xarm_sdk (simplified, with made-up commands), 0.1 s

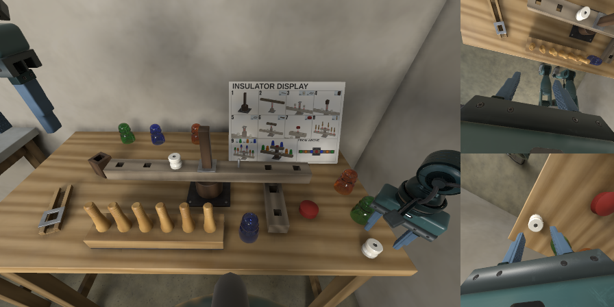R 354 -362 83, 0 0 -100, 73 69 1, 51. L 367 301 378, 0 -1 -100, 0 -100 1, 66. Base. Head 0 40. Camera 114 0 533, 76 0 -64, 0 -100 0
right.set_servo_cartesian([354.0, -361.9, 82.8, 179.7, 0.0, 133.2])
right.set_gripper_position(397)
left.set_servo_cartesian([366.6, 300.6, 378.4, 179.7, 0.2, -0.3])
left.set_gripper_position(511)
base.move(0.0, 0.0, 0.0)
head.move(0.0, 40.1)

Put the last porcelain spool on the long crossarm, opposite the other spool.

right.set_servo_cartesian([353.9, -361.9, 67.8, 179.5, 0.1, 133.2])
left.set_servo_cartesian([366.6, 300.4, 378.3, 179.6, 0.2, -0.3])
base.move(0.3, 0.2, 0.0)
head.move(0.2, 40.2)
